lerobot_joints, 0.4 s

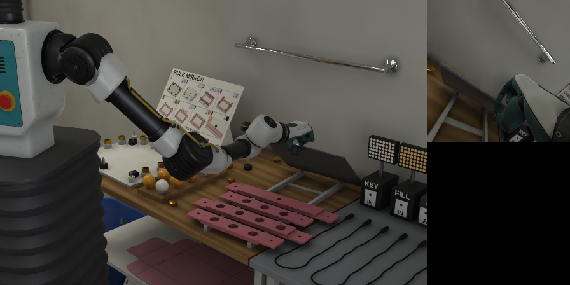R joints 9 41 69 -13 -22 54, 533 -623 150, 44 -33 -83, 74 -39 55, 0, tips 17 33 109, 20 48 106, 7 45 63, -10 42 56, -22 41 51. Torso joints 399. Base. Camera -1178 -854 779, 90 27 -34, 29 -96 -1
{"j1.pos": 9.1, "j2.pos": 41.4, "j3.pos": 69.2, "j4.pos": -12.9, "j5.pos": -21.5, "j6.pos": 53.9, "grip.pos": 0, "thumb_x.pos": 16.8, "thumb_y.pos": 32.6, "thumb_z.pos": 108.6, "index_x.pos": 19.9, "index_y.pos": 47.7, "index_z.pos": 106.3, "middle_x.pos": 6.6, "middle_y.pos": 44.8, "middle_z.pos": 62.9, "ring_x.pos": -10.2, "ring_y.pos": 41.9, "ring_z.pos": 56.5, "little_x.pos": -21.7, "little_y.pos": 41.3, "little_z.pos": 51.3, "t1.pos": 398.7, "forward.pos": 0.0, "left.pos": 0.0, "turn_left.pos": 0.0}

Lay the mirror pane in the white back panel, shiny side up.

{"j1.pos": 17.9, "j2.pos": 45.1, "j3.pos": 77.2, "j4.pos": 13.5, "j5.pos": -46.4, "j6.pos": 28.7, "grip.pos": 0, "thumb_x.pos": 19.8, "thumb_y.pos": 51.7, "thumb_z.pos": 93.2, "index_x.pos": 24.9, "index_y.pos": 28.0, "index_z.pos": 88.7, "middle_x.pos": 6.6, "middle_y.pos": 44.8, "middle_z.pos": 63.1, "ring_x.pos": -10.1, "ring_y.pos": 42.8, "ring_z.pos": 55.6, "little_x.pos": -21.4, "little_y.pos": 41.7, "little_z.pos": 50.8, "t1.pos": 398.8, "forward.pos": 0.0, "left.pos": 0.1, "turn_left.pos": 0.0}
